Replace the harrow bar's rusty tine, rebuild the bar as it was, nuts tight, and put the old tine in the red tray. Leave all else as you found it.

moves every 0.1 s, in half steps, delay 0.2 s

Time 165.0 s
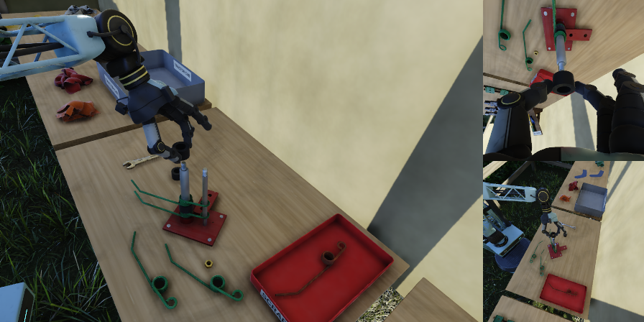C540 R473612389548587491533492594034t500470675i530597676m500527677r470595676e383548295

Ri500498501
R500502500r500501500
R504510499500500502500t500508498m500488497
R508524499499498506500i500499500
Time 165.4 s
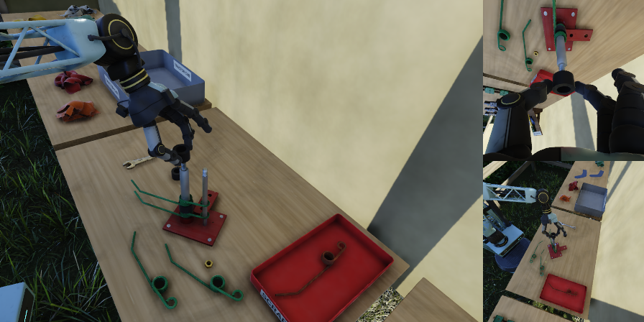C540 R473612389548587491533492594035t500469675i530596676m500527678r470593677e383548295

R508534497
R504538497
R498538500
R500538500
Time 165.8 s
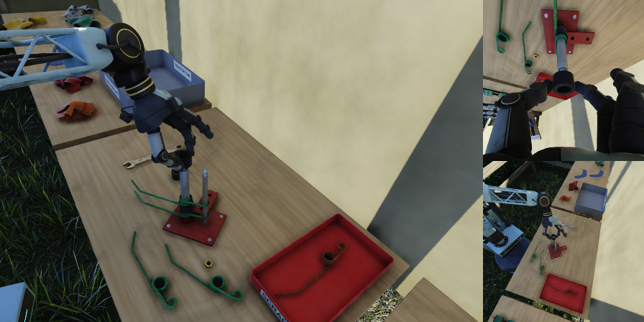C540 R474617389546588490532494594035t500469675i530594677m500527678r470595676e384548295

R500526500
hold
hold
hold
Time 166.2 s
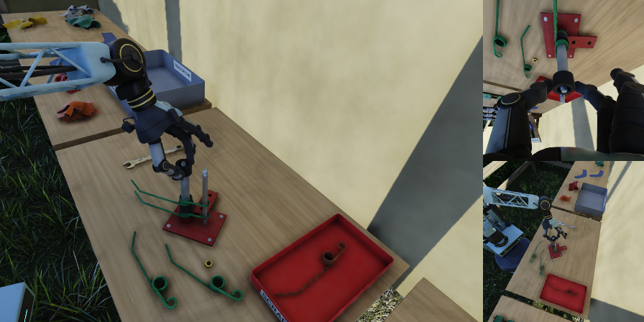C540 R474624388546588490532494594035t500469675i530594676m500527678r470595677e385548295

R500520500
R500544500
R500566500
R500574500
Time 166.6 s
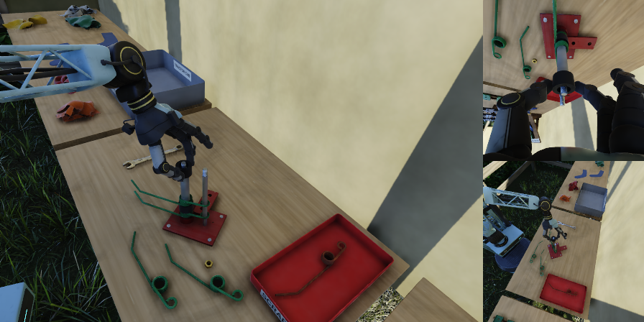C540 R474627389546588491532493594035t500469675i530594676m500527678r470595677e385548295

R500574498t500509498m500485496
R500566498m500487496e523506504
R500552498t500510497m500484495
R502536500502500502500t500509498m500487496r500499500
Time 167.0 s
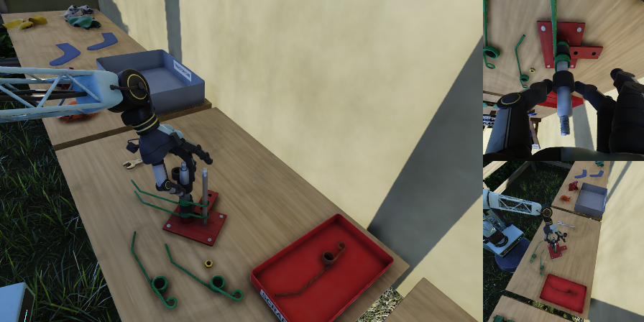C540 R474642389546588490532494594035t500469675i530594676m500527678r470595677e389549297

R498518500
Rt500507498m500489497
Rt500508498m500488496r500501500
Rt500510497m500485495
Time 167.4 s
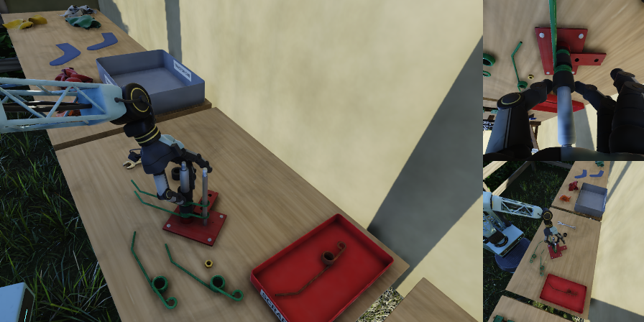C540 R474648389545589491532493594035t500469675i530594676m500527678r470593677e392550297

Rt500508498m500487496
R502500500t500503499m500496499r500499500
Rt500499500m500500501
Rm500501500
Rt500499500
Rt500498500m500501499
Rt500496500m500503500
Rt500492500i500510495m500508500r500510495
R496498501t500490500i500519489m500510500r500517491
R476488504t500488500i500520489m500512500r500517491
